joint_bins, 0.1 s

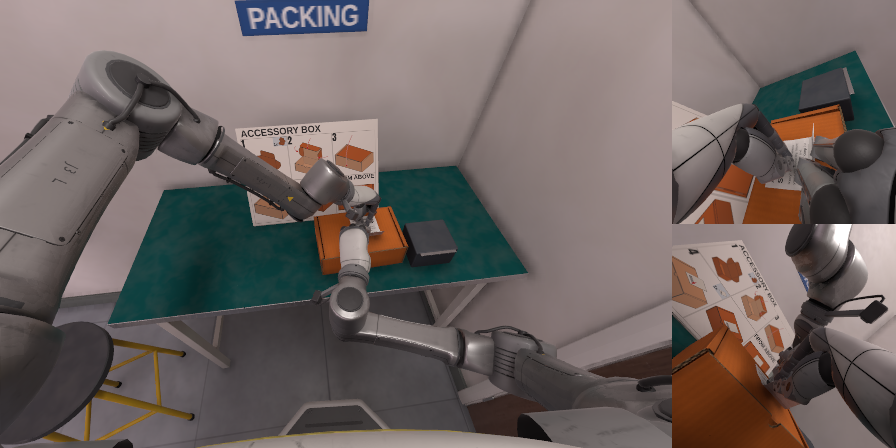R joints 21 23 -69 106 -58 -88 69, 553 -88 114, 68 -37 -64, 71 11 70, 0, tips 18 44 134, 22 55 136, 7 49 68, -11 47 60. L joints 94 25 -123 92 19 -14 99, 611 -113 98, -3 -7 -100, -57 82 -4, 0, tips 18 -44 133, 18 -55 135, 7 -48 69, -11 -45 62. Torso joints 800. Base. Head -3 50. Camera 133 -5 674, 64 -3 -77, -5 -100 0

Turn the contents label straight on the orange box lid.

128 128 128 128 128 128 128 0 128 128 128 129 125 127 128 128 128 128 128 128 128 128 128 128 128 128 128 0 128 126 127 128 130 126 128 127 127 128 127 127 128 128 128 128 128 128
